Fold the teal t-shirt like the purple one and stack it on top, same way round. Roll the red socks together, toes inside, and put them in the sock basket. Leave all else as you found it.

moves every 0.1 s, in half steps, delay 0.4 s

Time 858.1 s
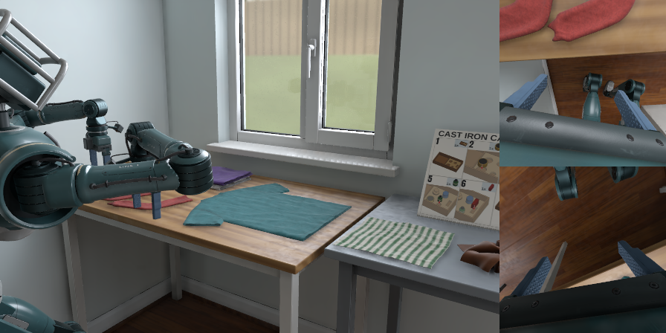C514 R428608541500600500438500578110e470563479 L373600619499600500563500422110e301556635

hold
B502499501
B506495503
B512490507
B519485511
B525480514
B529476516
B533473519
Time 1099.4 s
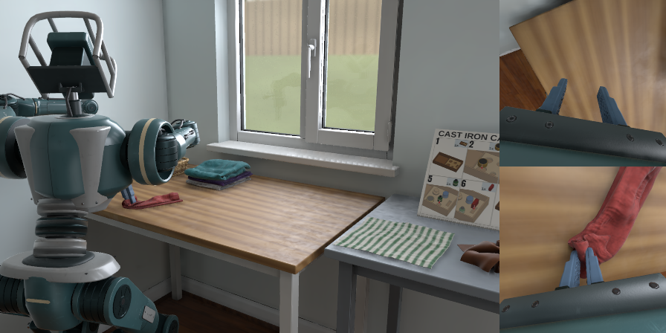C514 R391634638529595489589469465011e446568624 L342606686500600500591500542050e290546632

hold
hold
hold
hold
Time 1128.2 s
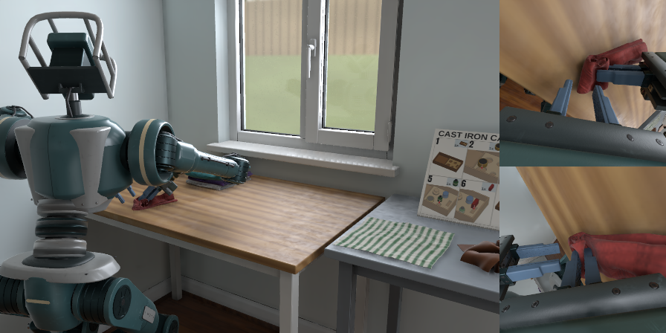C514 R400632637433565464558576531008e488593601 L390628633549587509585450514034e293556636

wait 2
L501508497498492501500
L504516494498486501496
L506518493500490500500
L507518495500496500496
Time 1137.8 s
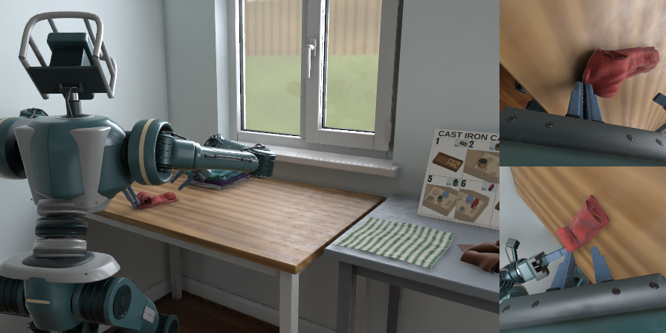C514 R433618642425567497566575504028e510582575 L398631630539591516584458535003e309558642

R550500486502524504500 L510490509496494510500e527480502
R549502487502522504500 L510490509496494510500
R549502487500522504500 L512490508495494509500
R545502488500522504500 L513490510495494509500
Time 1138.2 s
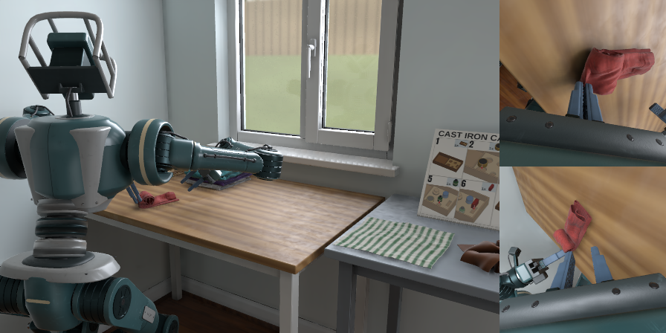C514 R443618639424564511564577493028e514579562 L400629631533593515584464539003e314555643

R539500490502522504500 L513490510496494510500
R536500492502522504500 L513492510494492511500
R529500492502520504500 L515494509494492511500
R522502495502520504500 L513494512494492511500
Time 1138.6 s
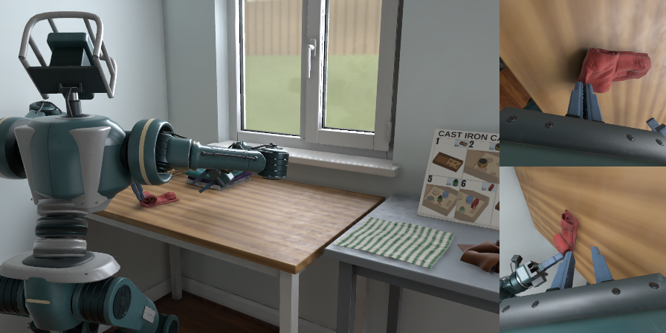C514 R454618636425562525559579482028e516575550 L402627633525596513585472545003e319552643

R516502498502520504500 L513494512496492510500
R510500498500516504500 L515496509495494509500
R506500500499510503500 L515498509495496509500
L511498511495496509500
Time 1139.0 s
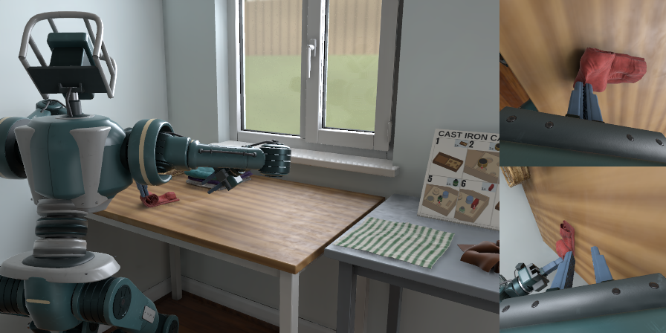C514 R460618635428559536554580474028e517571543 L405625635518598510584480550003e325551643

R500500500500502500500 L512498508494494507500
L512498508494494507500
L512498508494496507500
L509498507496498506500
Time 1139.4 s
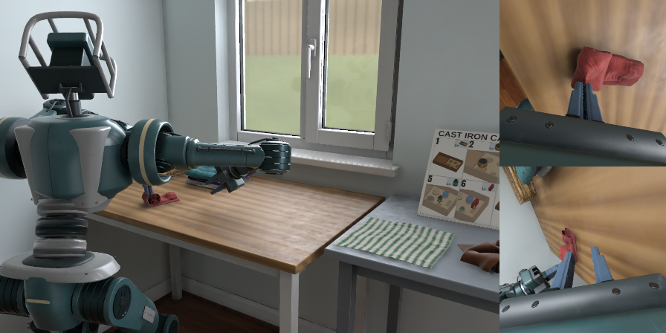C514 R463618634432558545548582468028e516569539 L408624637510599506583488554003e331551643

L509500505498498505500
L504500505
hold
L500500500
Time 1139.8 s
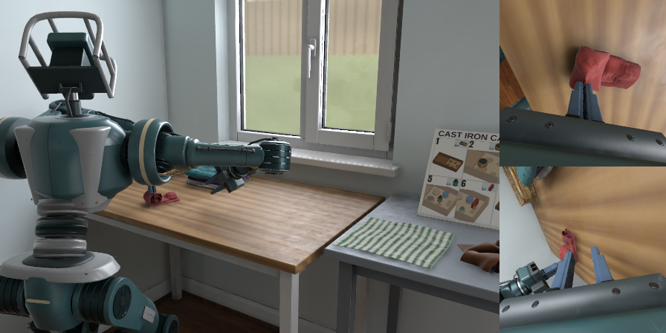C514 R463618634432558545548582468028e516569538 L411623640503600502581496558003e337552642

L500500500498500501500
hold
hold
hold
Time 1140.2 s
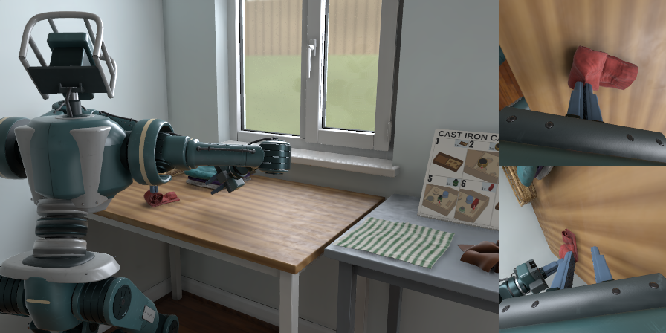C514 R463618634432558545548582468028e516569538 L412623640502600501581498559003e338552642

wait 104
L497500499502498499500 B501500498
L493500499 B502500496
L490500497500498500500 B503500493
L488500496500496500500 B504500491
L485500495500494500500e491490499 B505501489
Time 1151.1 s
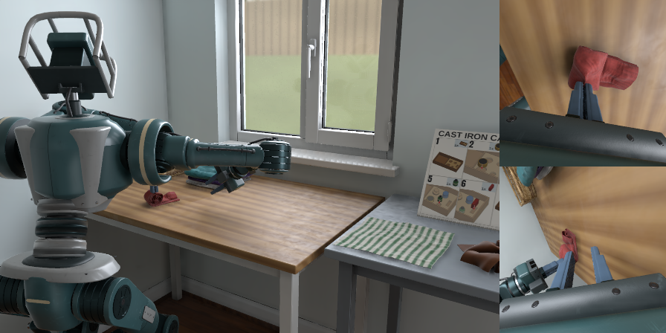C514 R463618634432558545548582468028e516569538 L412623640501600500581499559003e338552643

L482500494500494500500 B506501488
L479500491500494500500 B507501486
L477502490498494501500 B508500484
L475500491498494501500 B508500482
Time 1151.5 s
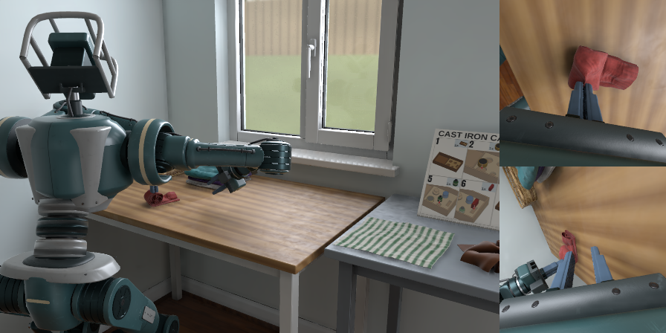C514 R465618634433558547547582467028e517569537 L412623640502600501581498559003e338552645

L473500492501492502500 B509501481
L470500491501492502500 B509501480
L469500489500492500500 B510501479
L469500489500490500500 B510501478
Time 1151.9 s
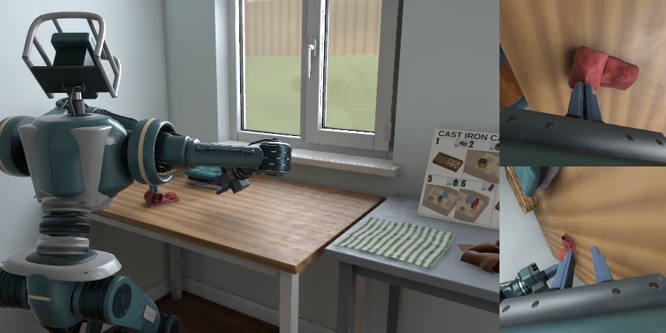C514 R470618633435558550545582465028e516569533 L412624640502600500580499559003e339550651

L469500489500490500500 B510501477
L467500488500492500500 B511501477
L467500488500492500500 B511501477
L467500488498490501500 B511501477
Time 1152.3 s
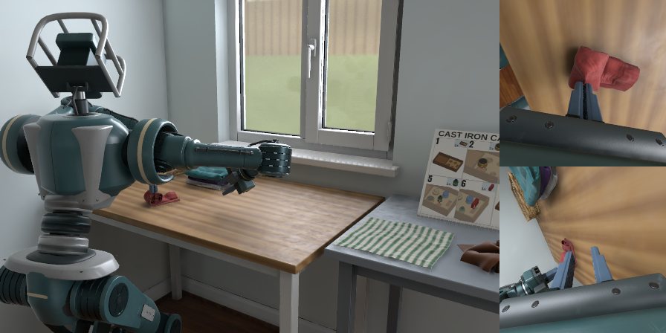C514 R475618632438558553543582462028e516569530 L411623640501600501581499559003e341549657

L467500488498490501500 B510500477
L469500489500492500500 B510500477
L469500489501492502500e482488499 B510501478
L469500489501492502500 B510501479
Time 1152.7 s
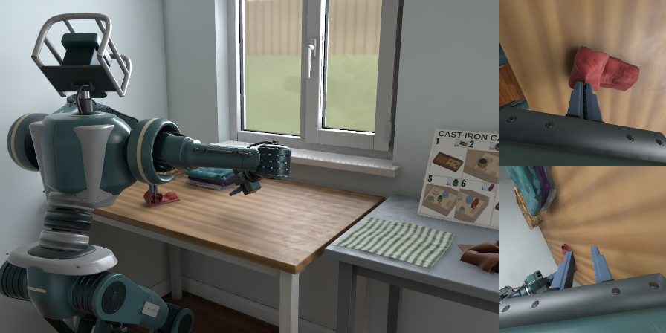C514 R481618630442558558541582459028e515569525 L411623640502600501581498559003e343548665

L472500490500492500500 B509501480
L475500491500492500500 B508501482
L477500492500492500500 B508501483
L479500491500494500500 B507500485
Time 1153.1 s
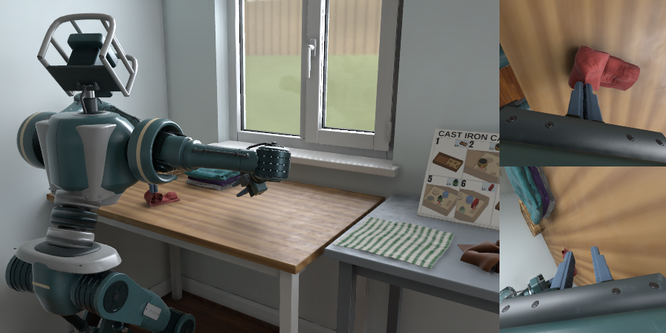C514 R488618627446557562538582457028e514569520 L412623640501600501581499559003e347547672

L482500492500496500500 B506500487
L484500493500496500500 B505500488
L485500495500496500500 B505501490
L488500498500496500500 B504501493
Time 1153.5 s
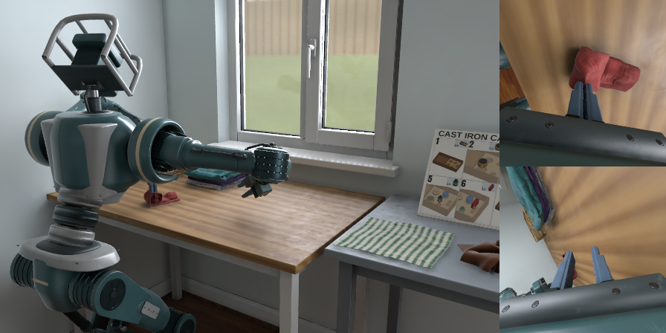C514 R493618624450558565535582454028e513569516 L412623640501600501580498559003e351546678

L493500499 B503500495
L497500497 B501500497
L499500498
hold
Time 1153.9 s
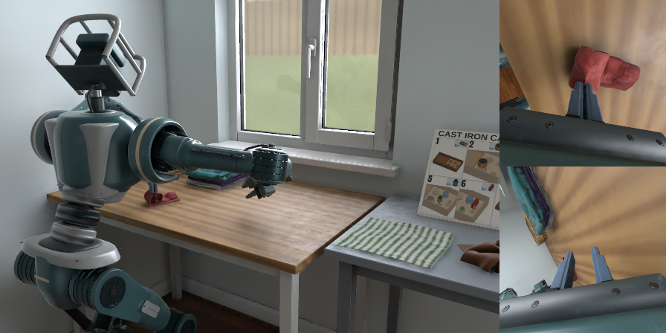C514 R496618622452557567533582453028e512569514 L412623640502600501581498559003e354546682

hold
hold
R487500505497500497500 L506500504497498503500
R476500510494500496500 L509500507493498509500
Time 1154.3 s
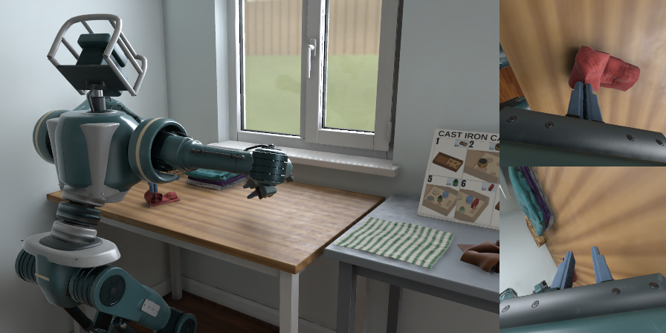C514 R497618622453558567533582453028e511569513 L412623640502600501581498559003e354546683

R471500514494500496500 L512500508492498512500
R467500514493500494500 L515500509490496513500
R464502513491498493500 L515502509488496513500
R462502513491498493500 L515502509488498513500
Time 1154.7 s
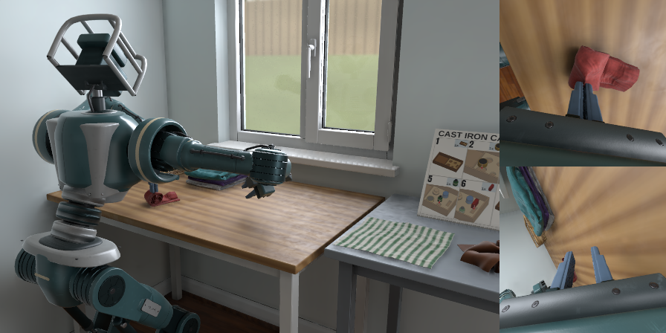C514 R494618623454560566534580451028e512569514 L413623641498600498580502560003e355546683

R460502514491500493500 L515502511489496515500
R456502514491500493500 L517502510489496515500
R455502512489498494500 L517502510487496516500
R453502513489498494500 L517504510487498516500
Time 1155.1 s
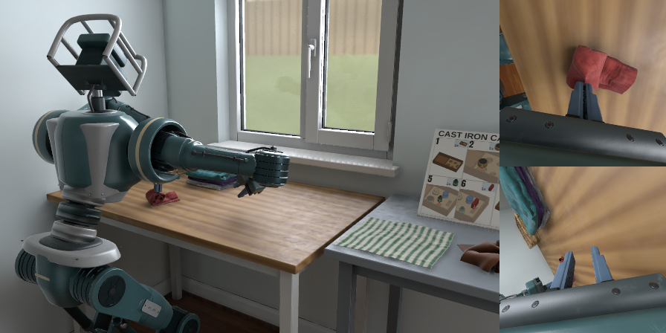C514 R487619626456565562538576447028e513571517 L415624643489599491578514561003e358548683

R451502513490500491500 L516506513487498516500
R449502512490500491500 L516508513487496516500
R446502511492500490500 L515508511487496516500
R446502511494502490500 L515508511487498516500
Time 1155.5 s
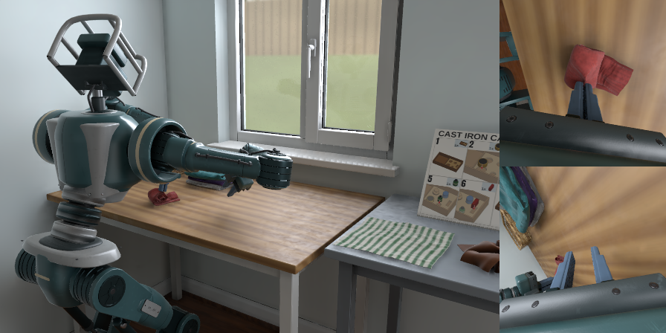C514 R476619629460573555543568441028e516575526 L419624645476595480573531561002e365553682

R444502510495504487500 L515508509486498514500
R442504506498504484500e502516568 L515510509486498514500
R439506504498502484500e499514576 L515510509488498513500
R436504502498504486500e494518585 L512510508488498513500
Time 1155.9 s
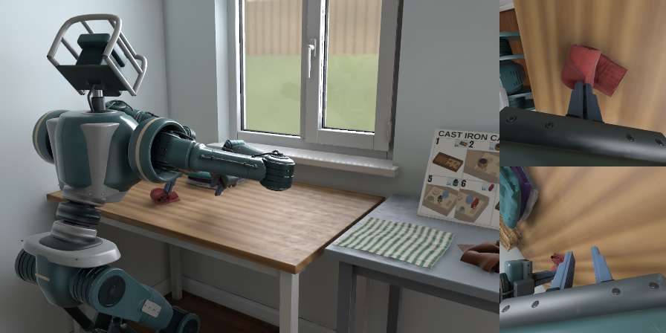C514 R466620631465579551547561437028e518578534 L422626648466590471567544559002e370556681

R436504502500504485500e484522593 L510510509490498513500
R438506502499504483500e478520600 L509510507491498510500
R438508502498504484500 L509510507490500508500
R440508505498504486500 L509510505492498507500
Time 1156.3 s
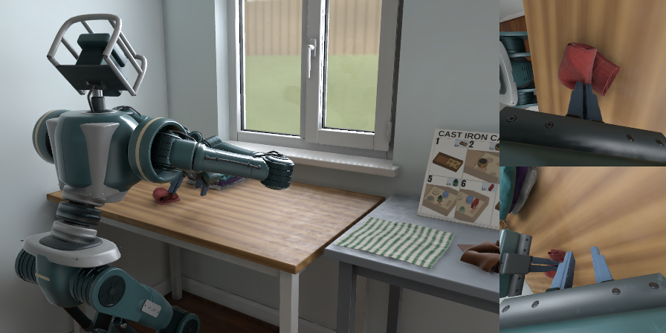C514 R453621633476584549553554434028e518582550 L426628650457582462561557555002e377562679

R445508509498502486500 L508510503494498507500
R450508510498502484500 L506510504496498506500
R453508513496504484500 L503506503497500503500
R457510516494504485500
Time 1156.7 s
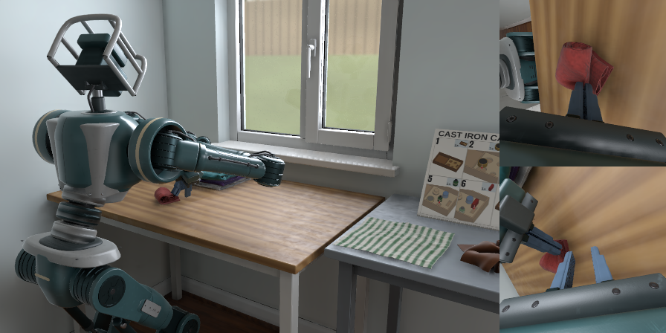C514 R438622634490587549558545432028e511588577 L428630651451575454555567551002e383567676

R459512515494504485500e443490571 L500500500500500500500
R460512514494502485500e442480565 L500500500
R463512515494502485500e444468560
R465512514494502485500e447462554
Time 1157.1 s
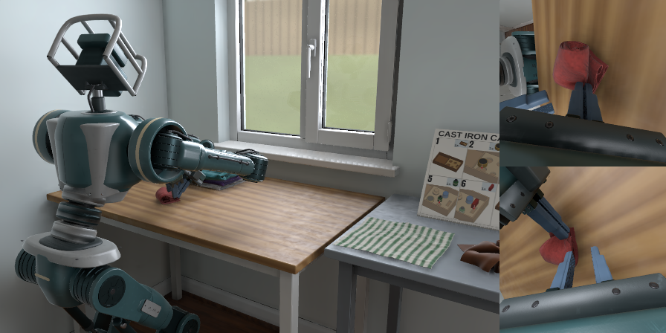C514 R427624636502589546561536429028e499589597 L429631652449572452552570549002e385570675

R467514514495502487500e450462546
R471514514495502487500e451476538
R474512515495502489500e450478531
R475512512495502489500e451474529
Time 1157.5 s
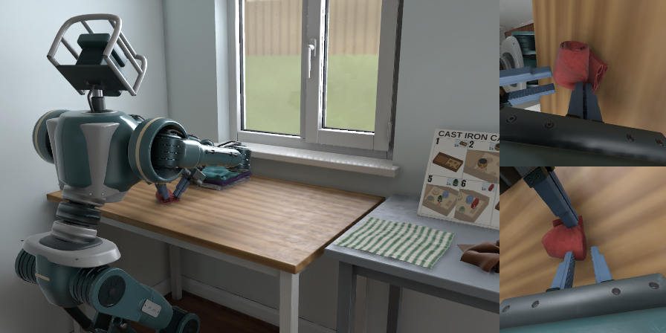C514 R420627639512590543563527427028e490585607 L429631652449572452552570549002e385570675

R477512514496502491500e460478523
R482510514497502493500e466492516
R488506507498500494500e478500509
Re493500503
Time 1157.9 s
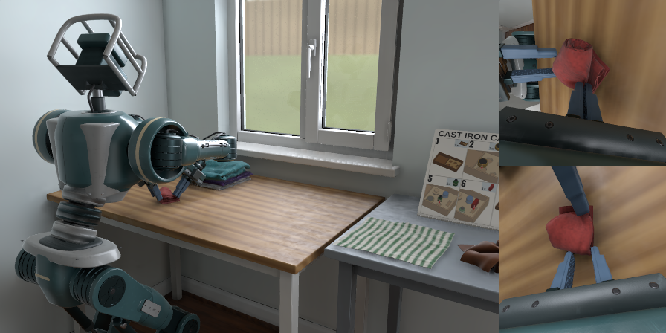C514 R414630643521590539564517425028e478579616 L429631652449572452552570549002e385569675

R500500500
hold
hold
R499502503501506502500
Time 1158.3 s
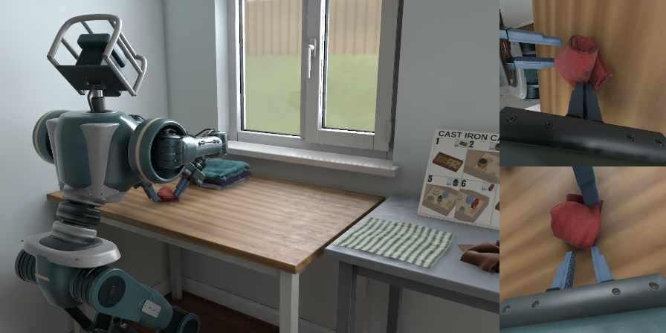C514 R410632645527589537564512424028e470576620 L429631652449572452552569549002e385570675

R499504507501512502500
R497504508501516502500
R497502508501518502500
R499502509501520502500
R503502507501520502500
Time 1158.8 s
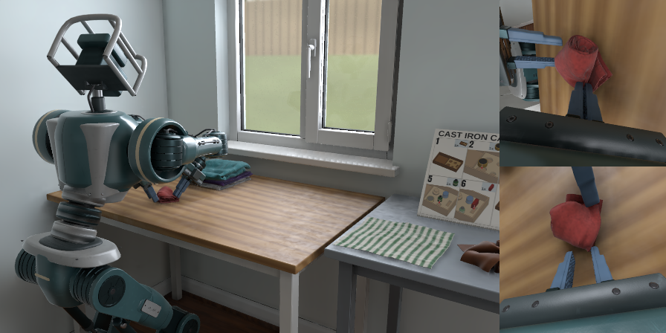C514 R410632646528589536560513421028e470577621 L429631652449572452552569549002e385570675

R505500507500516500500
R507498506500512500500
R507498506500510500500
R509498505500508500500e501486502
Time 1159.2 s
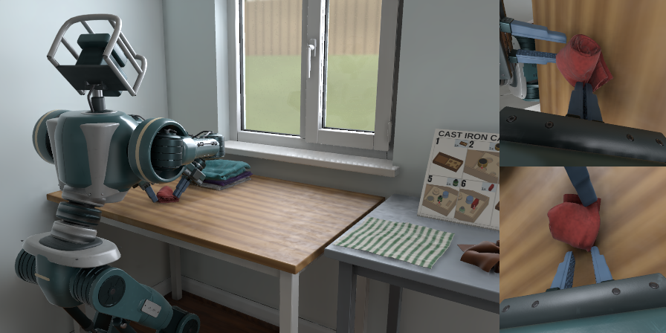C514 R410633647531589532548514413028e467578621 L429631652449572452552569549002e385570675

R509496505500506500500e505476502
R508496503500504500500e501480502 L500500500500500500512
R507498501e504486500 L500496500
R503498501500502500500e498496501 L500494500
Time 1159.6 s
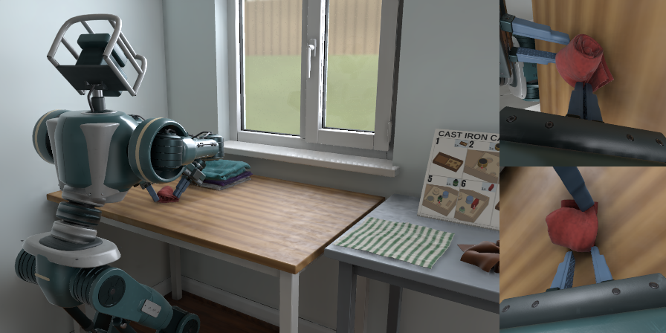C514 R412632649534589529541514410028e467577621 L429631652449572452552569549002e385570675

L501492502
L503490503
L507486506
L510482509
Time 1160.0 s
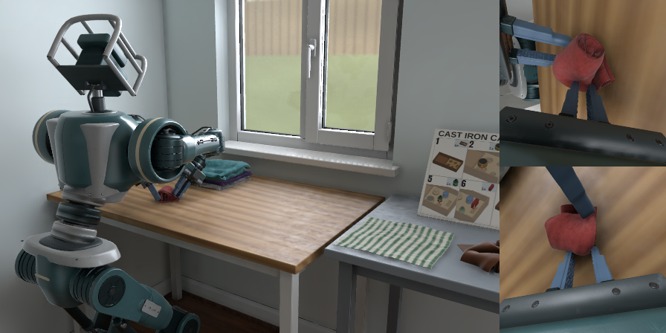C514 R413632649535589529539514409028e468574622 L429631652449572452552569549014e385569675

L511480511
L513478512
L514476514
L513478512
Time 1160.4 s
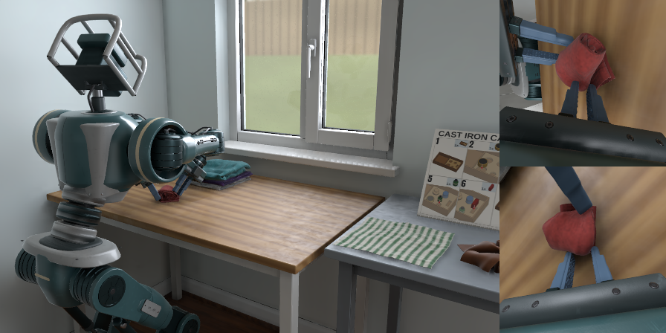C514 R413632649535589528538514409028e468575622 L430628653449572452552569549014e386568675

L511480511
L508484510
L504492505
L503498501
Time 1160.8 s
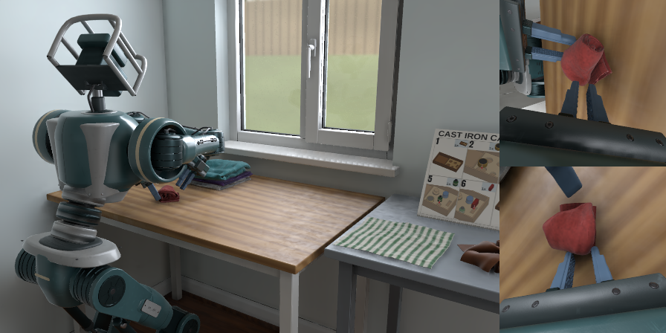C514 R413632649535589528538514409028e468575622 L433623656450572452552570549014e388567673

hold
hold
hold
hold
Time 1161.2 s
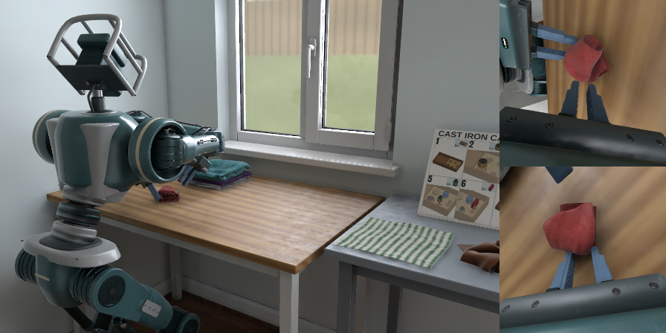C514 R413632649535589528538514409028e468575622 L434620657450572452552570549014e390566672

R499502498
hold
hold
hold
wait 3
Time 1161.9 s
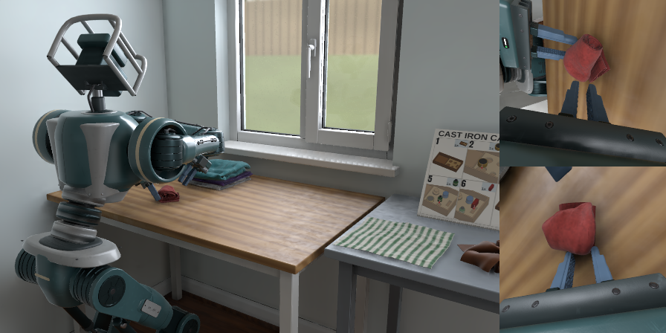C514 R413632649535589528538514409028e468575622 L434620657449572452552570549014e390566672

hold
L492492507505500496500e489482509
L486486514508502493500e476468514
L482482518509504490500e466470518
R500500500 L482480518510502487500
L480478521510502487500
L480480521511504489500
L479482524513504488500
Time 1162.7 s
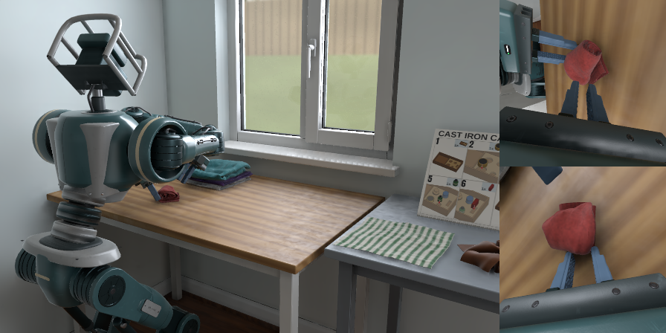C514 R413632649535589528538514409028e467575622 L432618660452577457557564552014e385561675

L478480524512502487540
L476482527511502485540
L476484527514504486540
L475488528514504486540
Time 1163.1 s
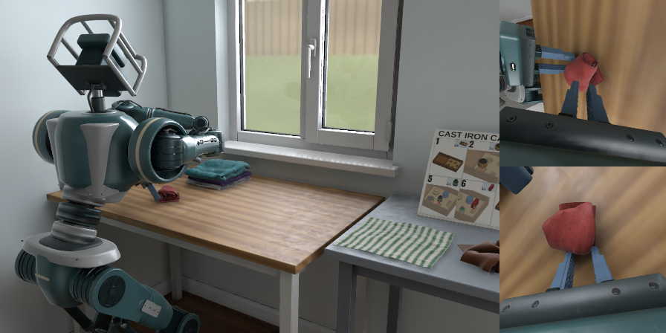C514 R413632649535589528538514409028e468575622 L427614665459584465563554555014e376555679

R500500500500500500506 L474490530512504487540
R501498502498500501500 L471492534510504487540
R503498503496500502500 L467494535509504490540e448486506
R505498502496500502500 L462496539507506491540e448486504
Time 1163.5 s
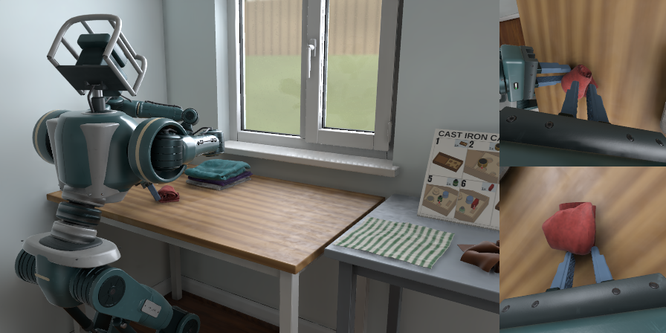C514 R413632649535589528538514409028e468575622 L422610671469591474570540559017e365550682

R505496502494500502500 L461494542507506491500
R506496504494500502500 L457496543507504491500
R508496503494500502500 L457496543509504490500
R508496503493500503500e510488498 L461496542508506488500
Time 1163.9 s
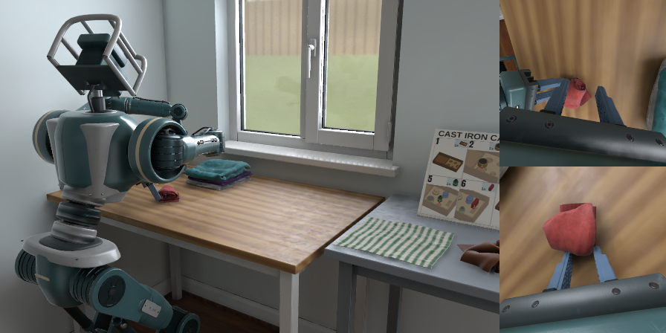C514 R413631649534590527538513409034e468575621 L416609677475595481575531559048e357548683

R508494503493502503500e508482499 L464496539506506489500
R509494505493502503500e512480497 L469496534507506491500
R509494505492500507500e511486495 L475496530509506490500
R510494503491500510500e520496492 L482498520509504490500
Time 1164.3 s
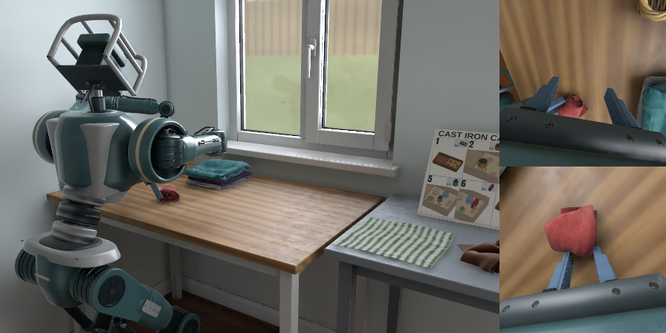C514 R415630650532592523538509408034e470574621 L406608687483598487579521557075e344547684

R508494503490500513500e524498490 L490500513509504490500
R509494505489500515500 L498502505507506491500
R509490505489500515500 L502500499505506491500
R512494504490500517500 L503502492503506492500
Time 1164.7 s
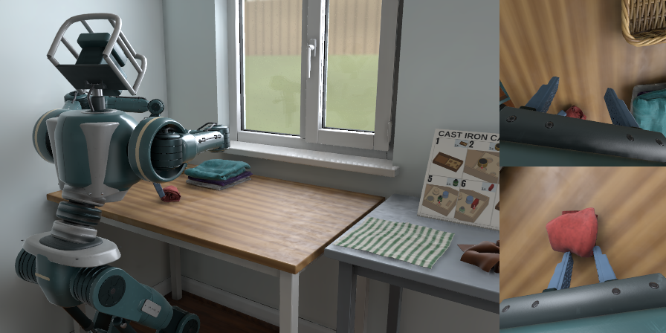C514 R417629651528594517537505407034e472571620 L400607694491599494583511554075e333547683

R511496506491500519500 L502504488503506492500
R511496506489500522500 L501506487503506492500
R510494504489500522500 L502506484504504494500
R508496503495500513500 L502504488503502497500
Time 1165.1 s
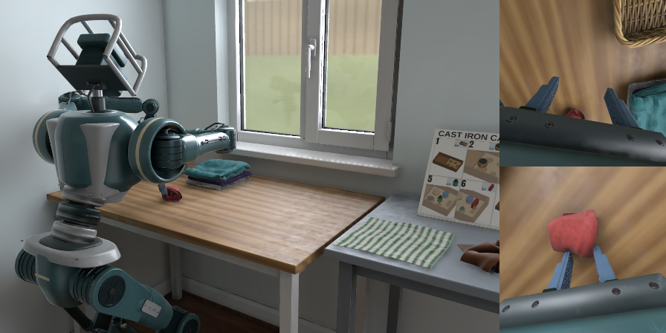C514 R419627652515598508537502407034e479572617 L400607694498600499586502551075e327549682

L501500497
hold
R497500499500500500500
hold
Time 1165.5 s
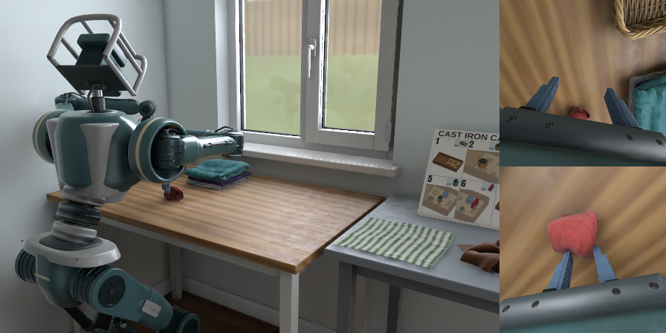C514 R421626653502600502536501407034e484574614 L400608692502600502588497548075e325549682

R500500500
hold
hold
R503500501498500505500 L501500493501502497500
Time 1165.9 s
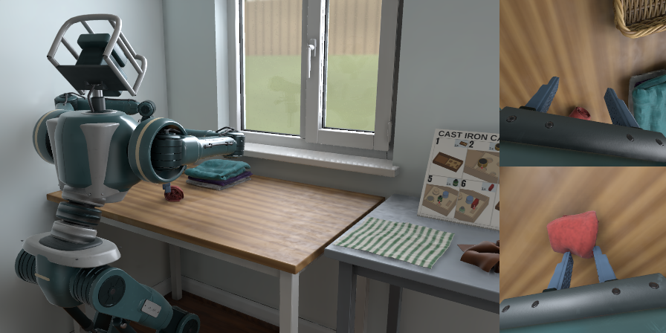C514 R421626653501600502537501407034e485574613 L400608692503600502588497548075e324550682

R505498502496500512500 L503500486501504497500
R507498501493500516500 L503500481501504497500
R507500501492500518500 L504502479502504495500
R507498501493500520500 L504502479502504495500
R507498501493500520500 L506502478502504495500
R509498501491500521500 L507502475502504495500
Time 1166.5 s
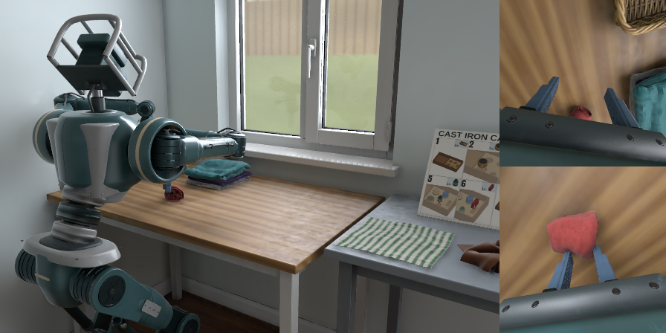C514 R421626653497600500537502407034e486575612 L400608690504600502588495546075e324550682

R510498503491500521500 L509502475502504495500
R510498503492500523500 L509502475502506495500
R510498503491500525500 L510502472501506493500
R510498503491500525500 L510502472503506492500
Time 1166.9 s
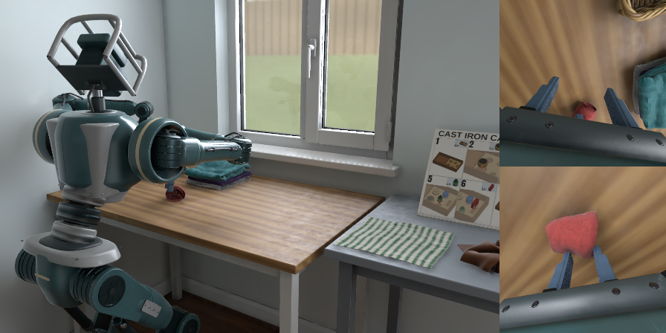C514 R423626653482598495536502407034e490579608 L401609685508600504590491543075e323550681

R510498503493500525500 L512504471503506492500e502496499
R510498503493500525500 L512506471503504490500e499494498
R512498502490500523500 L514504471504504488500e499500498
R510498503492500523500 L514506471505506487500
